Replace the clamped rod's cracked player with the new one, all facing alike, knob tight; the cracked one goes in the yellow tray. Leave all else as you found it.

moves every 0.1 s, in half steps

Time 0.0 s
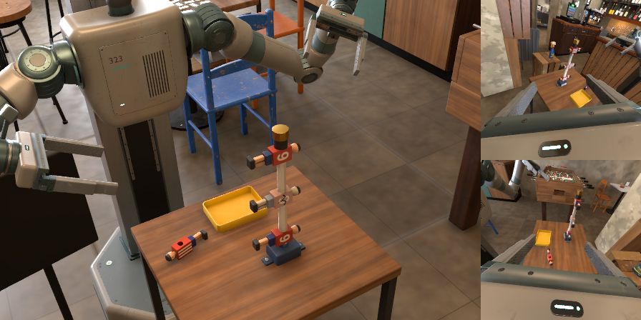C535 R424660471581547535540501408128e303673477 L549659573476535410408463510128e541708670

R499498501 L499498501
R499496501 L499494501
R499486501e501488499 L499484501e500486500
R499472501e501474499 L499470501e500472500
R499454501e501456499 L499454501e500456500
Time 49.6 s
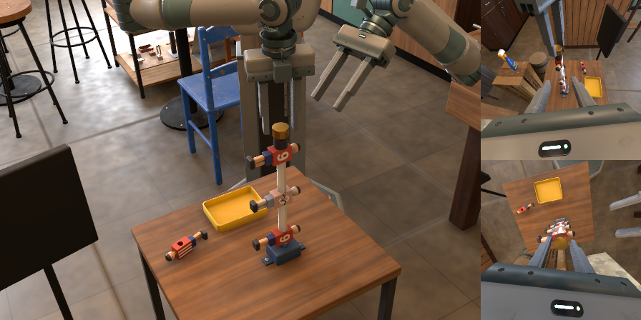C535 R511653489500600500600500503048e440598534 L537651510441564451436500577054e636662572

R497500503499644499500
R500498503499644499500
R500498503499644499500
R500498503500644500500
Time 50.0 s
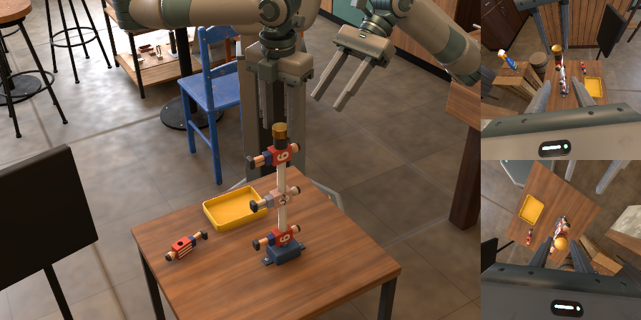C535 R511653489500600500571500430048e440598534 L537651510441564451436500577054e636662572

R497498503500644500500
R497498503500644500500
R497500503500644500500e501492501
R497500503499644499500
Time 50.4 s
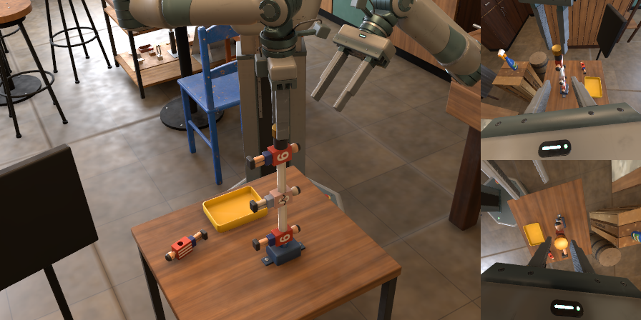C535 R511653489500600500499500400048e440597534 L537651510441564451436500577054e636661572

R497498503499644499500
R497498503500644500500
R499500504500644500500
R500500503500644500500
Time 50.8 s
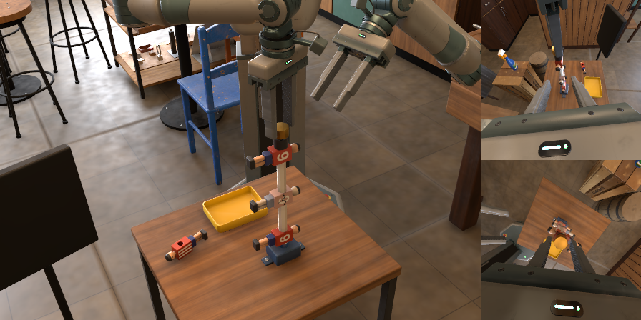C535 R511654489500600500427500431048e440595534 L537651510441564451436500577054e636661572

R500500503500644500500
R499498501499644499500
R497498503500644500500
R497498503500644500500
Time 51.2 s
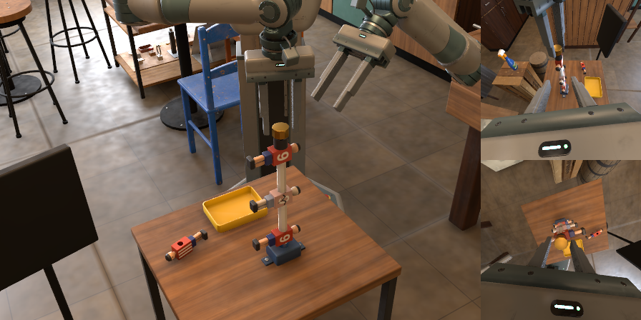C535 R512654489500600500400500505048e439594534 L537651510441564451436500577054e636661572

R497498503500644500500
R499498501500646500500
R499498501500646500500
R497500503500644500500
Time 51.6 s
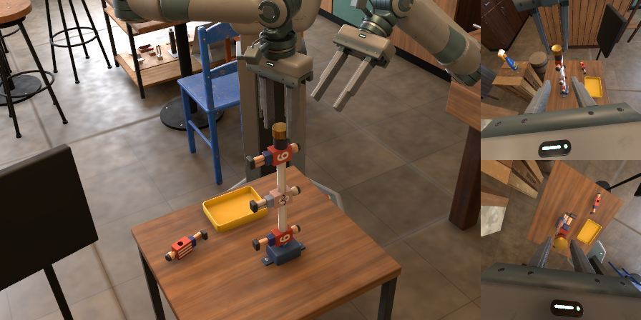C535 R511654489500600500435500576048e440593534 L537651510441564451436500577054e636661572

R497500503500642500500
R497500503499628501500e506486503
R497498503500608500500
R499498504500572500500
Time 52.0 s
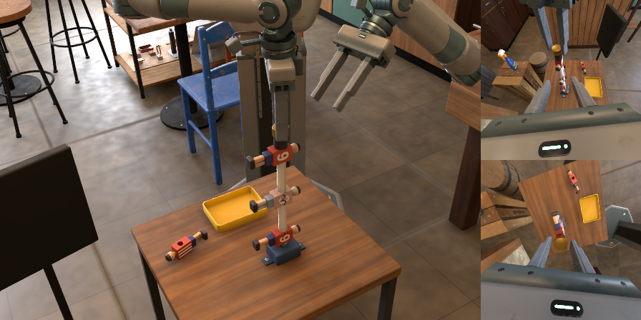C535 R511654489500600500502500600048e440590535 L537651510441564451436500577054e636662571

hold
R497498503500514500500
hold
hold
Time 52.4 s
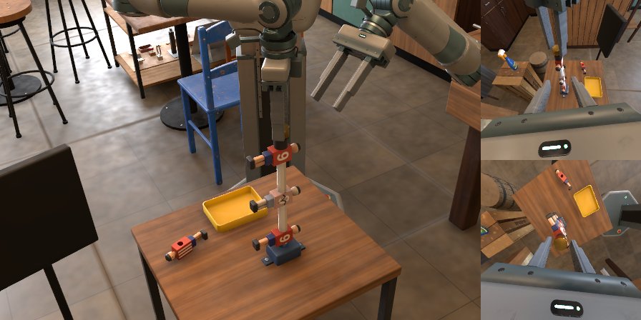C535 R511654489500600500519500598048e440590535 L537651510441564451436500577054e636662571

hold
R500498503500470500460
R500498503500440500460
R500498503500402500460
